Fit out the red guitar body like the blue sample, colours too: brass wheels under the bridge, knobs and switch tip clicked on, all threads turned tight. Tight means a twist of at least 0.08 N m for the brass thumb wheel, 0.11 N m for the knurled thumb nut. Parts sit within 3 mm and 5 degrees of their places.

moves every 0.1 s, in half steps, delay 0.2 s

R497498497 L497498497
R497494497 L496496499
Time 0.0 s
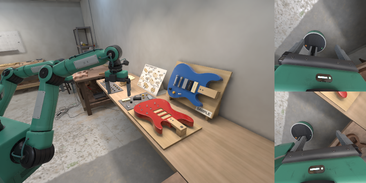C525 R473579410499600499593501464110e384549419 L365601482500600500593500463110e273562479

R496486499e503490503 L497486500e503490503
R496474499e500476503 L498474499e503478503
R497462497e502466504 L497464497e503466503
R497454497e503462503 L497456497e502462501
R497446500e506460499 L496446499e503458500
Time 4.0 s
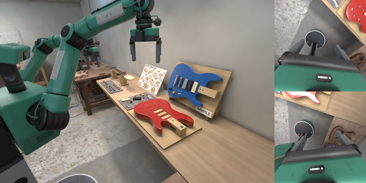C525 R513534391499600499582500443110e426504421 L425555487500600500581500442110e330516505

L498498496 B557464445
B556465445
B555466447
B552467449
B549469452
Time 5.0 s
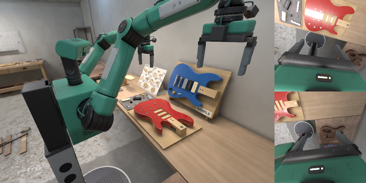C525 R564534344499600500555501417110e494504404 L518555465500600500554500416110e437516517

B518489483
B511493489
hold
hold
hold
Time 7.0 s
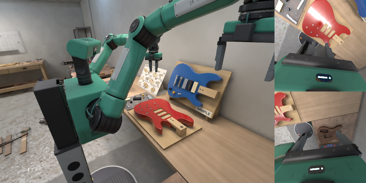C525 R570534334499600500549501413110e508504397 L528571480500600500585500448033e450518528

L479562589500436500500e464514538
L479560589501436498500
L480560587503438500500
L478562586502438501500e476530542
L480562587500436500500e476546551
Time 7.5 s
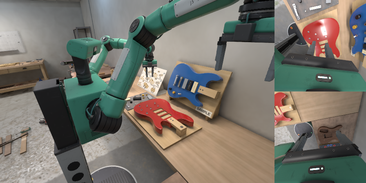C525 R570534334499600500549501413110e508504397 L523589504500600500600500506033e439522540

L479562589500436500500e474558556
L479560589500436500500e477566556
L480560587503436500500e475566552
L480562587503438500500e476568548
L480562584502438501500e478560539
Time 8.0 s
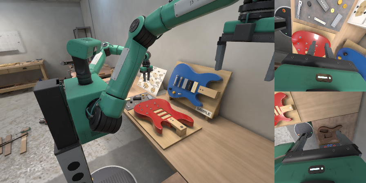C525 R570534334499600500549501413110e508504397 L519606529500600499579500562033e431534554

L480564584500436500500e478562536
L481568580501436498500e481554529
L482572576501440498500e484556526
L485574563502456501500e492558522
L488574549502472501500
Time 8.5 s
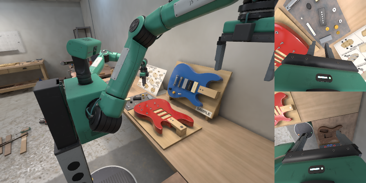C525 R570534334499600500549500413110e508504397 L514624552500600500530500595033e423551564

L493574531
L495572512501498498500
L496566502
L498554499
L498534499
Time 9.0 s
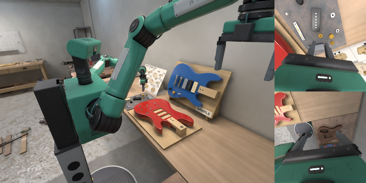C525 R570534334499600500549500413110e508504397 L512645562500600500513500599033e422563569

L498516499
L498506496
hold
hold
hold
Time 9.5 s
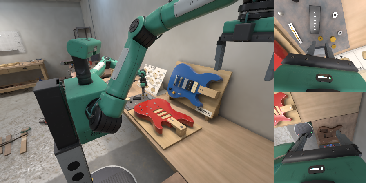C525 R570534334499600500549500413110e508504397 L512652562500600500513500599033e424567569

hold
L498496499
L498494499
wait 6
L497506497
L497516497
L497528497e506532505
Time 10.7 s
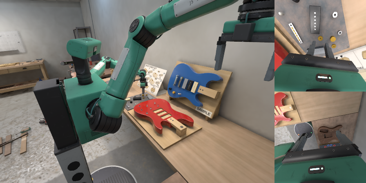C525 R570534334499600500549500413110e508504397 L512652562500600500513500599033e423567569

L497536500
L497544500
L498540499
L497532497
L498520499
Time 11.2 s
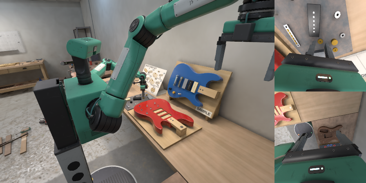C525 R570534334499600500549500413110e508504397 L512660562500600500513500599033e424572570

L498508499
L498500499
hold
hold
L498498499500500500467
hold
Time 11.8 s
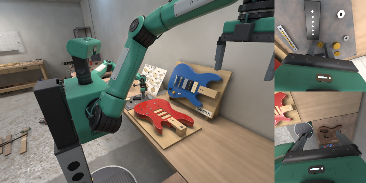C525 R570534334499600500549500413110e508504397 L511665562500600500513500599033e425575570

hold
hold
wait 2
L500484497
L500470497500498500500
L500454490500492500500
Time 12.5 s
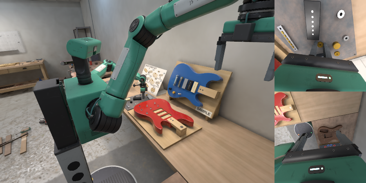C525 R570534334499600500549500413110e508504397 L511665562500600500513500599021e425575570

L501444480500482500500
L506436461500466500500e506466492
L509436442500450500500e517460488
L510438428502440501500
L512442419500436503500
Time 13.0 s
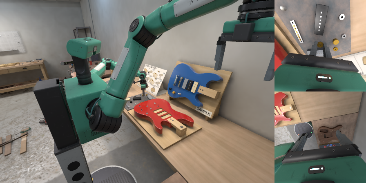C525 R570533334499600500549500413110e508504397 L512653558500600500498500600021e424569570

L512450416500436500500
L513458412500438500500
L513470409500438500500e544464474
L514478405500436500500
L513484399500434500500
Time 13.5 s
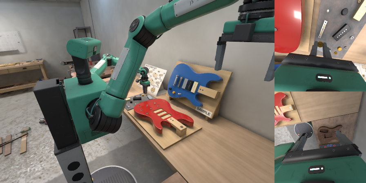C525 R570534334499600500549500413110e508504397 L516639536500600500444500583019e430559565

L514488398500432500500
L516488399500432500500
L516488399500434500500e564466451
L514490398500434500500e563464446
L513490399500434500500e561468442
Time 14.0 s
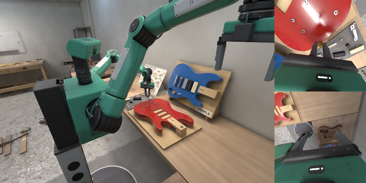C525 R570534334499600500549500413110e508504397 L520635510500600500406500535019e445550556

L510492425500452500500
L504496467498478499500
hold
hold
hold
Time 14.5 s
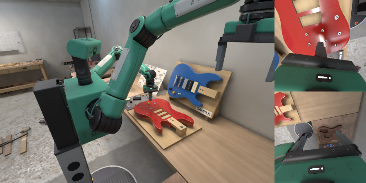C525 R571534333499600500549501413110e508504397 L523634488500600500401500489000e457543544

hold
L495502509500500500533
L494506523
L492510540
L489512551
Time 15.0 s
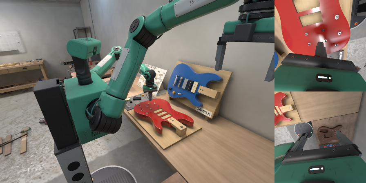C525 R570534334499600500549501413110e508504397 L523634490500600500401500489000e457543545

L489512548
L491510536
L494506523
L497502513
hold
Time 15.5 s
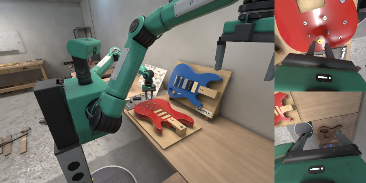C525 R570534334499600500549500413110e508504397 L521637501500600499401500489033e451546551

L497498500
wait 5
L497500500
hold
hold
hold
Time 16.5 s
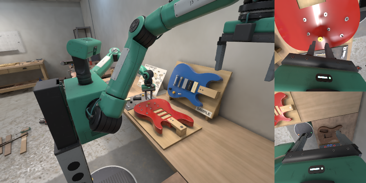C525 R570534334499600500549501413110e508504397 L521638503500600500401500489033e450547552

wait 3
L498508499
L498520496
L498536496
L498544499
L497540500502500501500
L498526499
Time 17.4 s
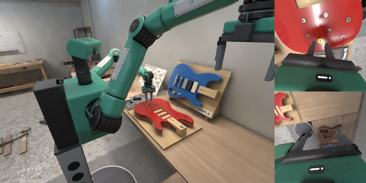C525 R570534334499600500549501413110e508504397 L521642502500600500401500489033e451549552

L498512499
L497502500
hold
hold
L498498499501500498467
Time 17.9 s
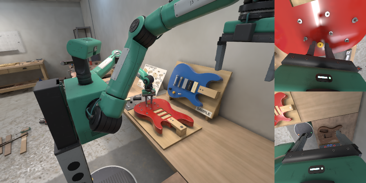C525 R570534334499600500549501413110e508504397 L521649502499600500401499489033e454552552

hold
hold
hold
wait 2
L497486500
L498472499
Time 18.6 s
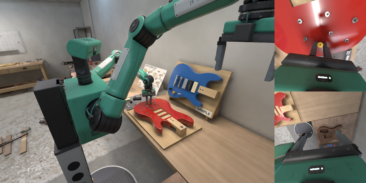C525 R570534334499600500549501413110e508504397 L521649502500600501401500489021e454552551

L498462499
L498460496e494480495
L499464489500498500500e499480492
L499472479500496500500e506488489
L500476469499496502500e513488485
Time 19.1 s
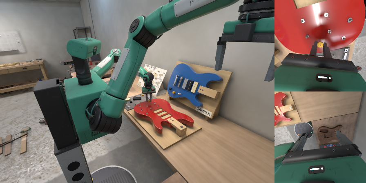C525 R570534334499600500549501413110e508504397 L521642502500600501401500489021e452548551

L502478460500496500500
L504480449500494500500
L503484440500494500500
L504486439498494499500
L503490443498494499500
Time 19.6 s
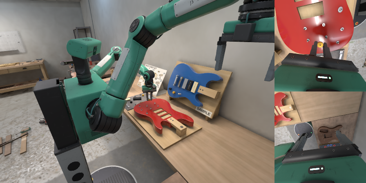C525 R570534334499600500549500413110e508504397 L522636493500600501401500485021e455543546

L502500460
L501510477
L498512490
L497510497
L497506500
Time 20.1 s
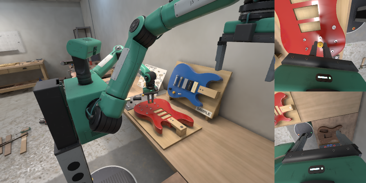C525 R570534334499600500549501413110e508504397 L523635480500600500402500481021e462542539

hold
hold
hold
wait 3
L497510500
L498522499
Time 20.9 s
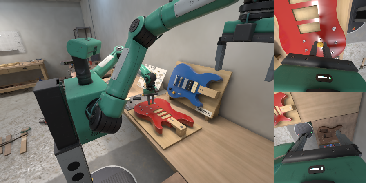C525 R570534334499600500549501413110e508504397 L523637480500600500402500481021e463542539

L498530499501500498500
L498530499
L498522499
L497512500
L497506500
